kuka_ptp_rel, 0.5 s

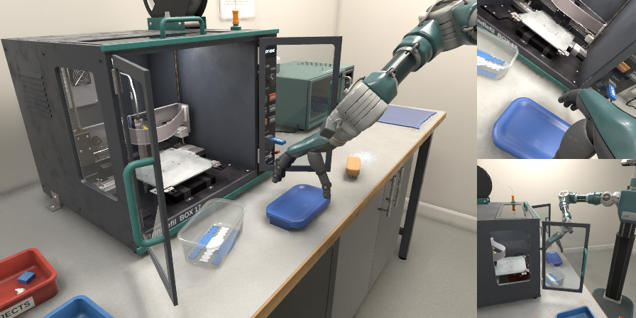R joints 18 89 -48 121 30 -62 100, 423 -413 61, 5 4 -100, 71 -70 1, 96, tips 15 -17 120, 21 111 121, 4 111 123, -12 112 119, -28 109 99. Torso joints 710. Camera 623 263 427, -8 -92 -39, -99 10 -2

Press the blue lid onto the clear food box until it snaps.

PTP_REL {A1 -1.93, A2 -4.58, A3 -1.59, A4 -3.42, A5 -5.17, A6 0.80, A7 1.52}
